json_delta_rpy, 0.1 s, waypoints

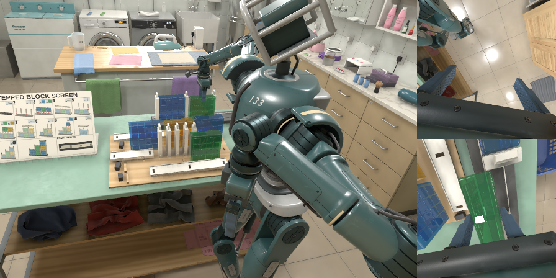R 71 -732 172, 0 0 -100, 3 -100 0, 50. L 238 301 374, 0 -1 -100, 57 82 0, 110. Base. Camera 449 733 855, -24 -81 -53, -97 24 7

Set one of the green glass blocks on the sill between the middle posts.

{"right": {"position": {"x": 0.4, "y": -21.0, "z": 4.4}, "rotation": {"roll": -0.2, "pitch": 0.0, "yaw": -0.8}, "grip": 0.36}, "left": {"position": {"x": -0.4, "y": 0.8, "z": -0.9}, "rotation": {"roll": 0.1, "pitch": 0.0, "yaw": 0.1}}, "base": {"forward": 0.6, "left": 0.0, "turn_left": 0.0}}
